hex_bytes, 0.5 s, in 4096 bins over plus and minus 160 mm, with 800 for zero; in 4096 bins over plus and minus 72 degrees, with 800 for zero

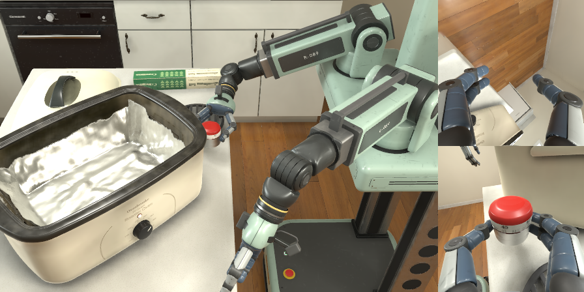R -19 850 1027, -27 27 -92, -96 0 28, 55, tips 0 -36 145, 12 36 146, -12 36 146. L 29 765 484, -43 79 -44, -26 -57 -77, 74, tips 0 46 145, 12 -45 147, -12 -45 147. Camera 921, 0 66 75, 100 -1 0

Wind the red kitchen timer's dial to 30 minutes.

70DA624B071180084CAE580080080080080080080080080080080080080080080069F800800800800800800800800800
